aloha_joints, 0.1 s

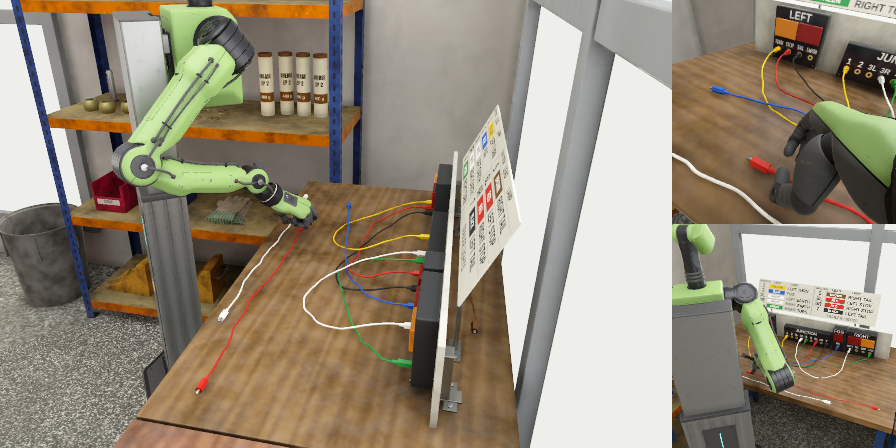R joints -52 15 130 -34 50, 230 -178 28, 18 37 -91, 89 -45 0, 7, tips 18 31 106, 18 63 108, 6 43 74, -10 41 66. Torso joints 773. Base. Camera -229 -1475 697, 36 82 -44, 91 -40 0
[-0.914, 0.260, 2.272, -0.600, 0.879, 0.08, 0.018, 0.031, 0.106, 0.018, 0.063, 0.108, 0.006, 0.043, 0.074, -0.010, 0.041, 0.066, 0.773, 0.000, 0.000, 0.000]

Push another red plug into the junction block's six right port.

[-0.907, 0.244, 2.260, -0.595, 0.864, 0.08, 0.018, 0.031, 0.106, 0.018, 0.063, 0.108, 0.006, 0.043, 0.074, -0.010, 0.041, 0.067, 0.773, 0.000, 0.000, -0.001]
